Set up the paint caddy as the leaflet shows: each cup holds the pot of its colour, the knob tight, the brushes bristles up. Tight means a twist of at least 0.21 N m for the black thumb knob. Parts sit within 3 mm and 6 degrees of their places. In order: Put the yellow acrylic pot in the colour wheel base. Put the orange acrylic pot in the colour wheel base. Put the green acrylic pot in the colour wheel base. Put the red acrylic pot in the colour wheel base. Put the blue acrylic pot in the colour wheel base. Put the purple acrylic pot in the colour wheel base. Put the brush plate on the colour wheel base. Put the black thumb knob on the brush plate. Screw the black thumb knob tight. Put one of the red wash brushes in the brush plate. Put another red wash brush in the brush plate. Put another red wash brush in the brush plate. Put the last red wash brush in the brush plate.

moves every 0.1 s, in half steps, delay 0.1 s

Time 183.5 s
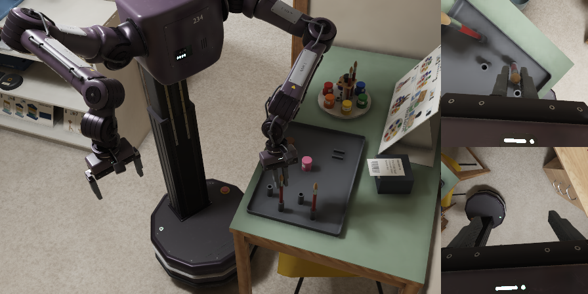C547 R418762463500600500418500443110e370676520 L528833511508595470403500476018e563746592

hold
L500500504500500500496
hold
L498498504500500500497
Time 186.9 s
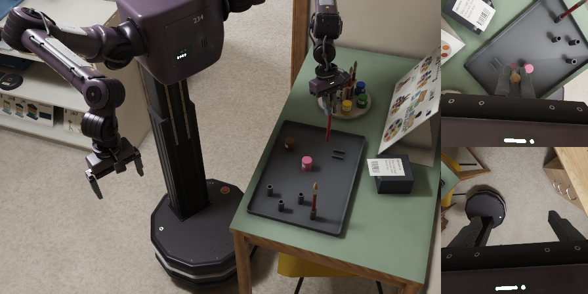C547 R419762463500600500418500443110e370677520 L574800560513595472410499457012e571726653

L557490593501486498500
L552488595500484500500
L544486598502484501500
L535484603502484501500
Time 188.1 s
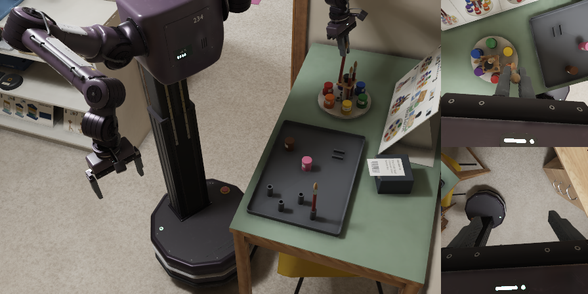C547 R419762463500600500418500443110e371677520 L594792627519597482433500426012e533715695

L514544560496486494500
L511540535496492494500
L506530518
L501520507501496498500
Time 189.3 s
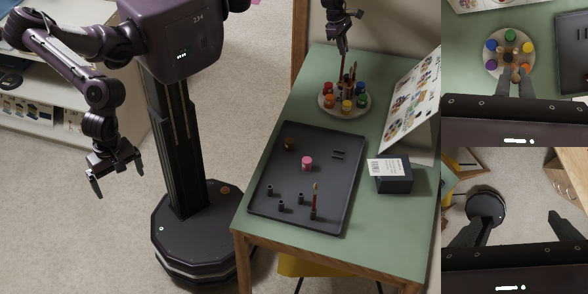C547 R419762463500600500418500443110e371677520 L597804642525595483443500418012e525715698

hold
L497498501
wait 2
L497504501
L497510501498498499500
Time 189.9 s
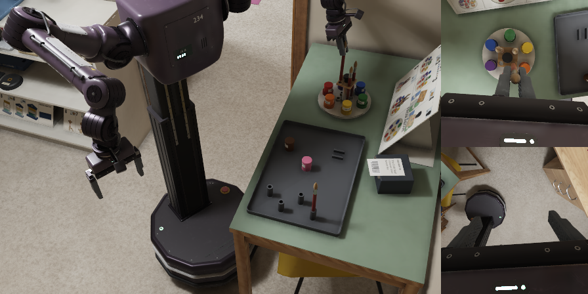C547 R419762463500600500418500443110e371677520 L597804641525595483443500418012e525715698

L497512501
L497512501
L497512501
L497514501
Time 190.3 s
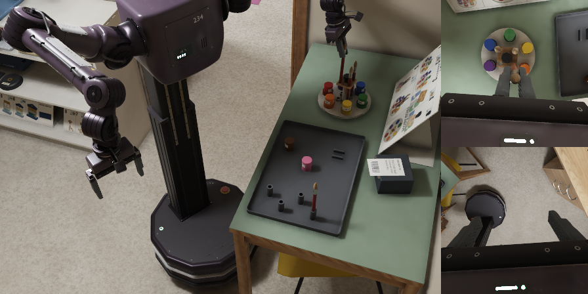C547 R419762463500600500418500443110e371677520 L597806641526595482443500418012e525715698

hold
L499502502
hold
L497498501
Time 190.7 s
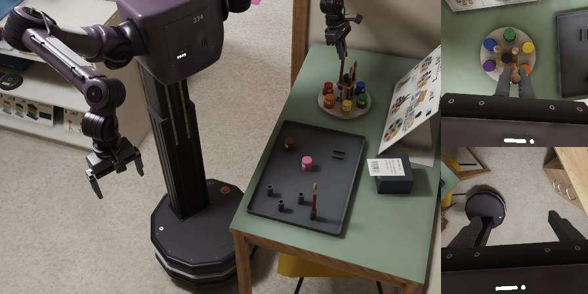C547 R419762463500600500418500443110e371677520 L597809641525595482443500418012e526716698

hold
hold
L497516501e507510499
L497534501e512514496
L497548501e518512494
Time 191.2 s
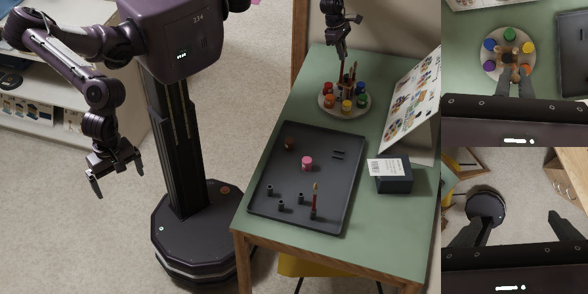C547 R419762463500600500418500443110e371676520 L597810642525595482443500418012e526716698

L499556502e523510492
L499554502e526510489
L497548503e521512491
L497534501
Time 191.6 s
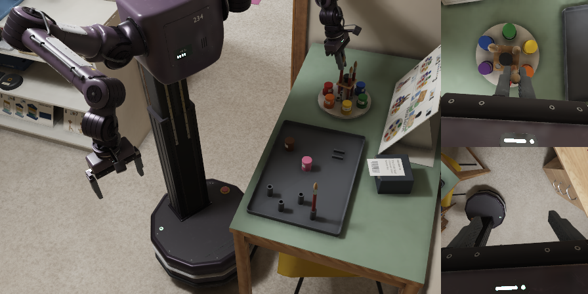C547 R419762463500600500418500443110e371677520 L597822641525595482443500418012e531719696

L497522501
L497516501
L497514501500500500510
L497508501500500500509
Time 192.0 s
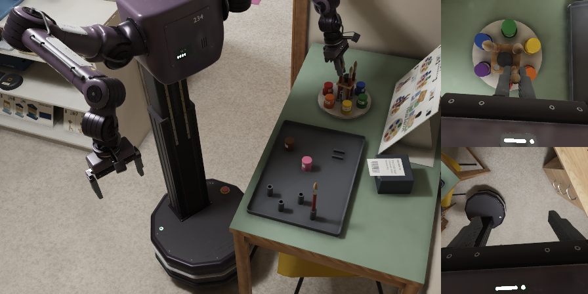C547 R419762463500600500418500443110e371676520 L597829642525595482443500418012e533720695

hold
hold
hold
hold
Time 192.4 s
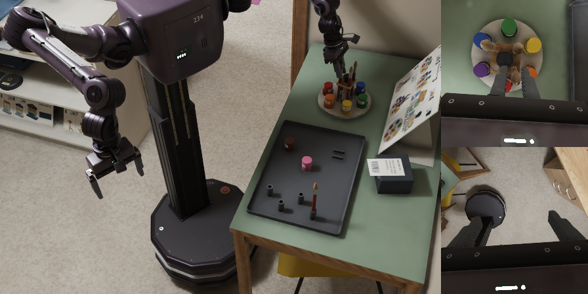C547 R419762463500600500418500443110e371676520 L597830642525595482443500418022e534720695

hold
hold
L494482504
L489466506
L485450509
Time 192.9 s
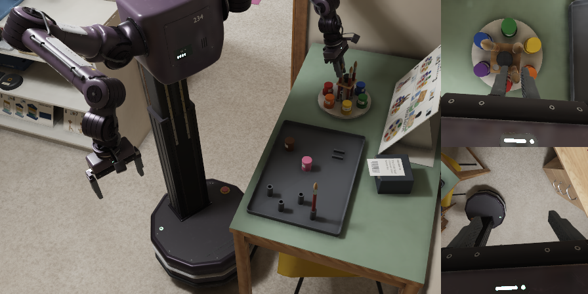C547 R419762463500600500418500443110e371676520 L597829642525595482443500418021e533720695

L482440512
L482438508e465488511
L486442498499502502500e475492507
L493438475501508503500e498492499
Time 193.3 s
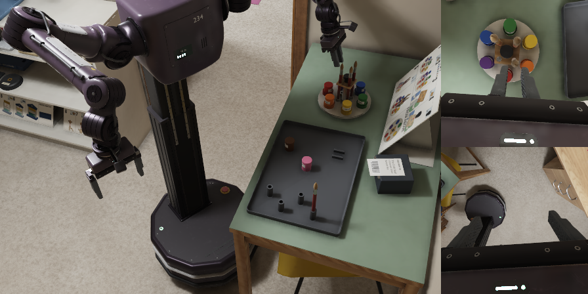C547 R419762463500600500418500443110e371676520 L594816644526595482443500418021e525716698

L499436450503512503500e526496489
L502446423504516506500e557502478
L500458405504520506500e572510472
L495476396503520503500
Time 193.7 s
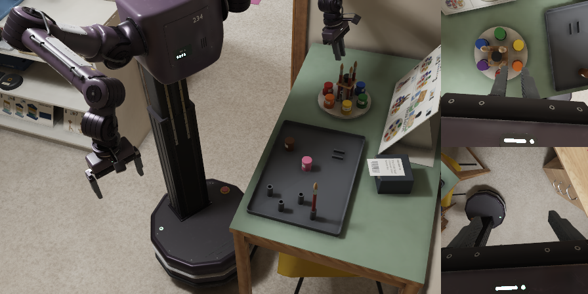C547 R418762463500600500418500443110e371677520 L593803633521596482436500423021e529715696

L492494393502520501507
L486504392502520501500
L483510394500518500500
L477512393500518500500
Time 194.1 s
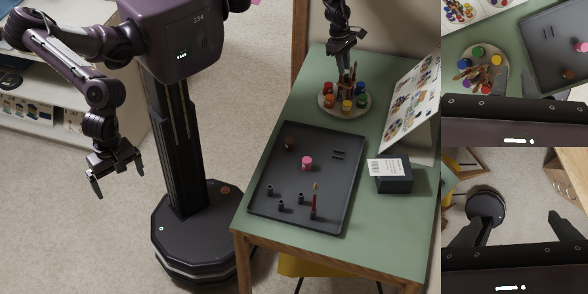C547 R419762463500600500418500443110e371676520 L592801609517597481425500434024e547719686

L472510395498518499500
L465508397498516499500
L460508399498516499500
L455506399496516498500
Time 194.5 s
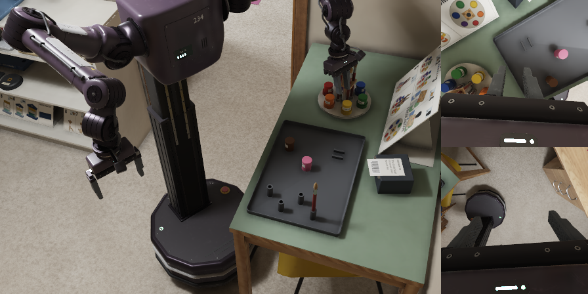C547 R419762463500600500418500443110e371677520 L587804589514597479418500443028e561724671

L454506401496514498500
L454508403497514497500
L454510401496514498500e532520403
L454512401498512499500
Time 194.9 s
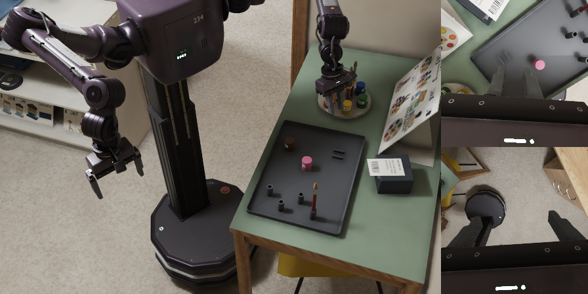C547 R419762463500600500418500443110e370677520 L577806563513596475411500454028e571730653

L456514402498512499500
L454518403498512499500
L456516402498512499500
L458516403498512499500
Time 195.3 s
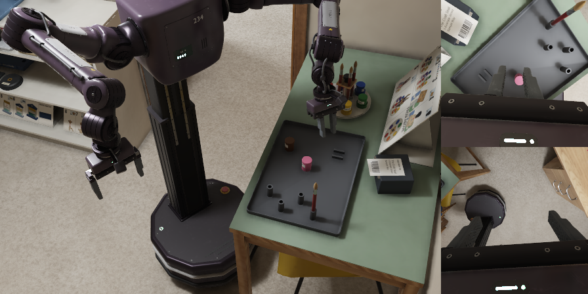C547 R419762463500600500418500443110e370676520 L568809543511596474408500461028e575735631

L457518404496512498500e487510401
L458518409496512498500e480512407
L462518415498510499500e475514414
L470518431498508499500
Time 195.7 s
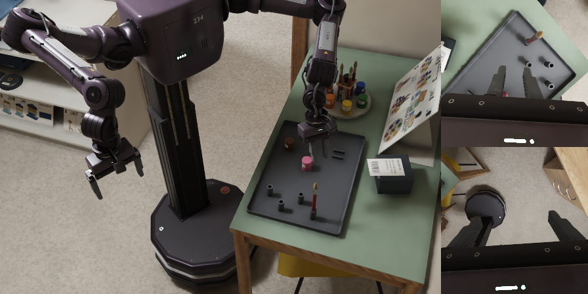C547 R418762463500600500418500443110e370677520 L558814518508595471404500471028e572738609

L479514450498506499500
L488510471498504499500
L495508487
L497504497
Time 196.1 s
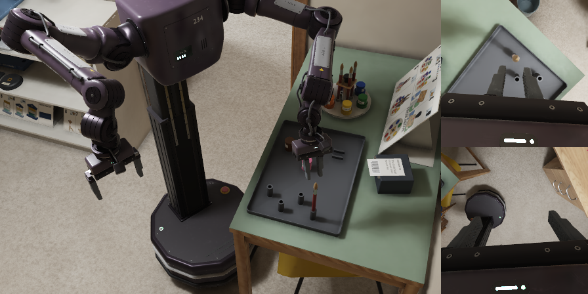C547 R418762462500600500418500443110e370677520 L553818506507595471403500476028e568740597

L500500500
L501498503
hold
hold
hold
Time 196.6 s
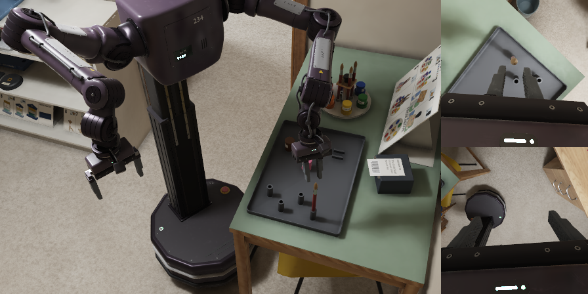C547 R418762463500600500418500443110e370677520 L552818505507595470403500476028e567741596

L502498505
L501498507
hold
hold
hold
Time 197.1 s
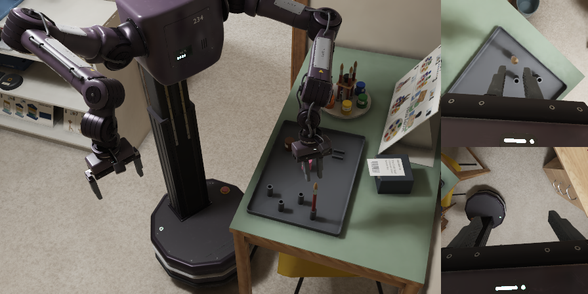C547 R418762463500600500418500443110e370677520 L553818505507595470403500476028e567741597

L503516499
L505536493
L505552487
L504556484
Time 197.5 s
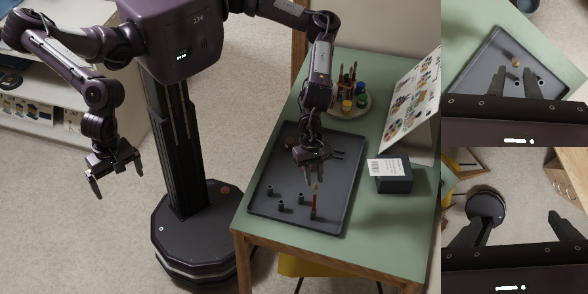C547 R418762463500600500418500443110e370677520 L553824504507595470403500476028e566742596

L503544488
L502526494497502501500
L502512501
hold
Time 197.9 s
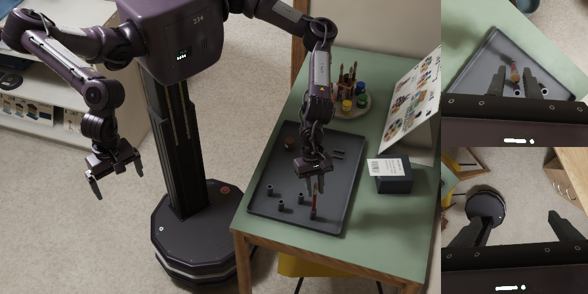C547 R418762462500600500418500443110e370677520 L554832501507595470403500477028e564747593

hold
L498498504500500500495
hold
hold
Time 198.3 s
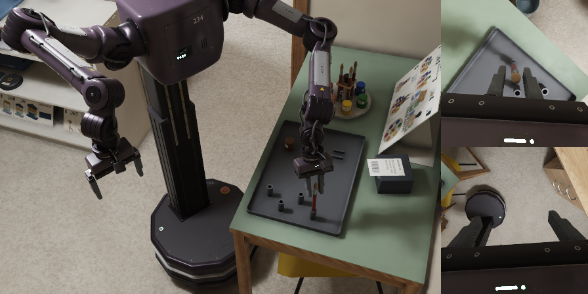C547 R418762463500600500418500443110e370677520 L554832501507595470403499477028e564747593

L501498503
L501498503500500500495
hold
L500498504500500500495
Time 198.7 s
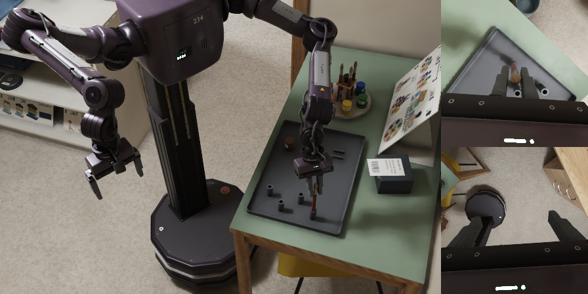C547 R418762463500600500418500443110e370677520 L554832501507595470403499477019e564747593

hold
L501498503498500499496
hold
L500500504500500500497
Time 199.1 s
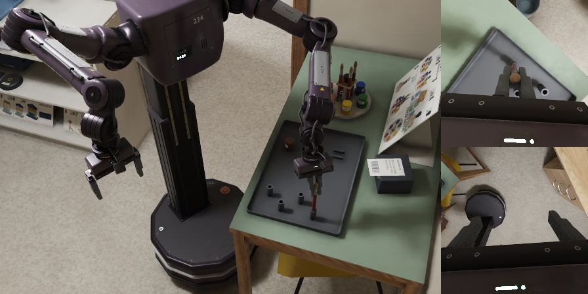C547 R418762463500600500418500443110e370677520 L554832501507595469403500477013e564747593

hold
L498498504500500500497
L498498504500500500497
L501498503500500500497
L501498503500500500497
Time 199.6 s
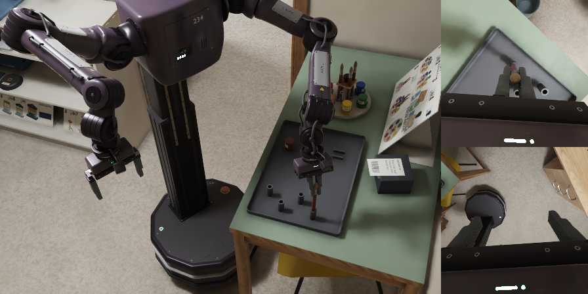C547 R418762463500600500418500443110e370677520 L554832501507595470403500477012e564747593

L501498503500500500497
L500496504500500500497
L498484504500500500497
L499466502500500500497e502482494
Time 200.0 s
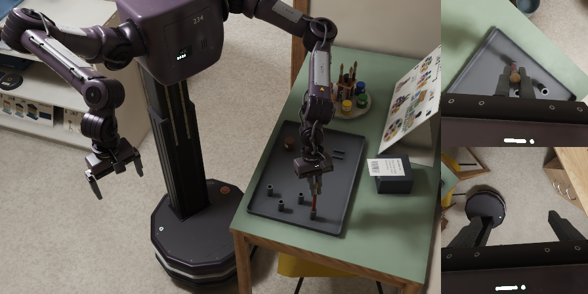C547 R418762463500600500418500443110e370677520 L554832501507595470403500477012e564747593

L501450503500500500505e506472496
L502440505
L502442510
L507446516
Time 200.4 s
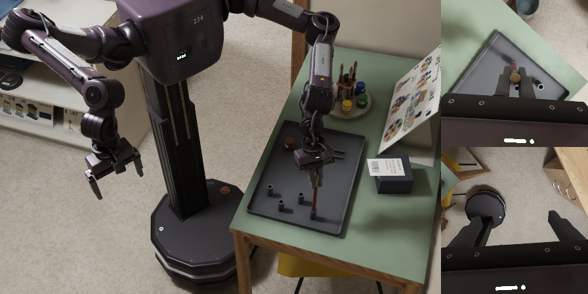C547 R418762463500600500418500443110e370677520 L554821501507595470403500477012e565742593

L515442532497500501500
L524436551496500500500
L530436569496500498500
L534436579496500498500
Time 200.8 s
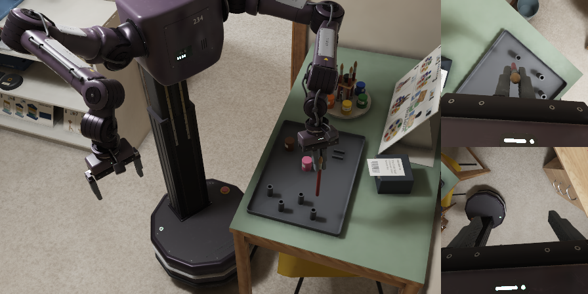C547 R418762462500600500418500443110e370677520 L558808509507594468403500477012e570737601

L537444584496502500500
L539452588496502500500
L542462591496500498500e510478602
L542470593496500500500
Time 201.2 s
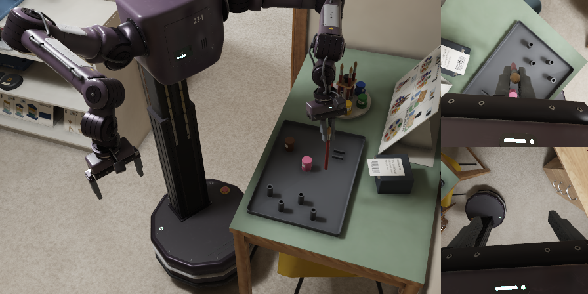C547 R418762463500600500418500443110e370677520 L566796528508593464402500478012e575733622

L542476593494502500500
L543480596494502498500
L543478596496502498500
L541476595496502500500
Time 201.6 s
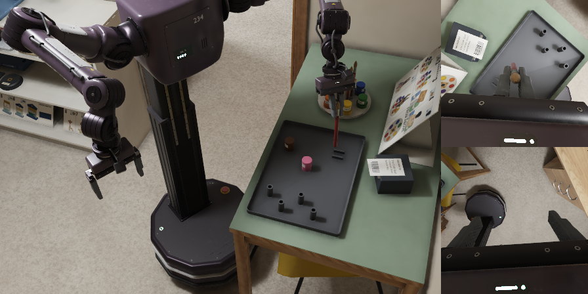C547 R419762463500600500418500443110e370676520 L576791549509592461402500479012e573729647

L540476597496500500500
L538474596496500498500
L536472595496500498500
L534474596494500500500e440488577
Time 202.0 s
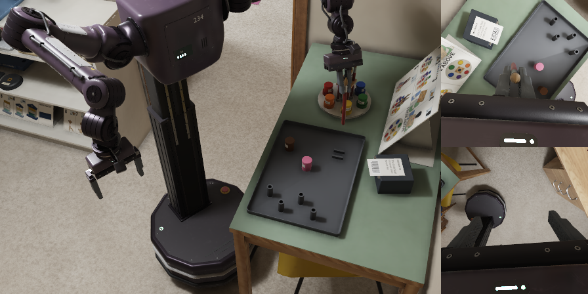C547 R419762463500600500418500443110e370676520 L585785570509590458402500479012e563724669

L531474597494500500500
L529472598494500500500
L526474599
L523476601498500499500
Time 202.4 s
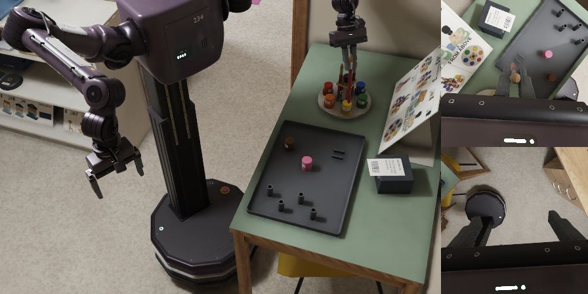C547 R419762463500600500418500443110e371677520 L591780588509588454402499479012e548721685

L523478601e447494534
L521480602502500501500
L517484605506500502500e457468521
L517488606508500501500e460448512
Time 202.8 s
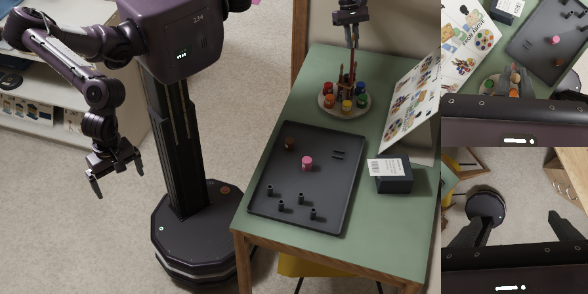C547 R419762463500600500418500443110e371677520 L597775614509588453402499479012e535719694

L514492608511500500500e465444505
L512498607514500502500
L511514604516500504500e488454493
L510528597516502504500e496454488
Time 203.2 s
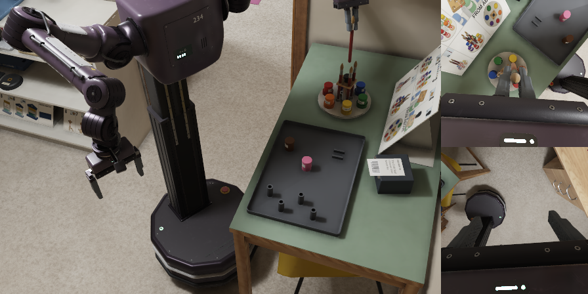C547 R419762463500600500418500443110e371676520 L600774635508591460402500480012e527708696

L508550575514502502500e504476491
L505570550511502500500
L502582522
L499586502
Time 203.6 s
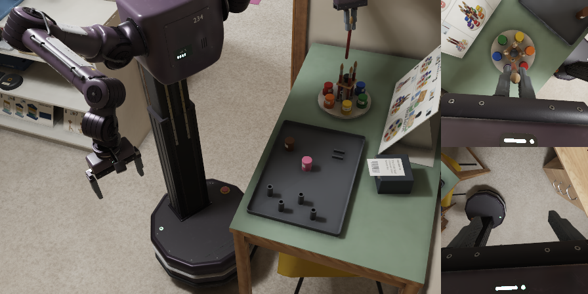C547 R419762463500600500418500443110e371677520 L602785651505595469402499481012e528703694

L498572490
L496552490498500499500
L496532494
L496518498
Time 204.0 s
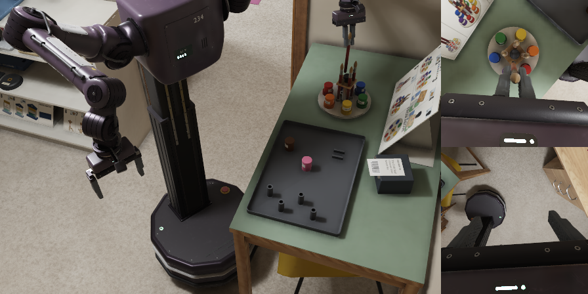C547 R419762463500600500418500443110e371677520 L603802650505595469402499482012e532707693

L496506498
hold
L497498501
hold
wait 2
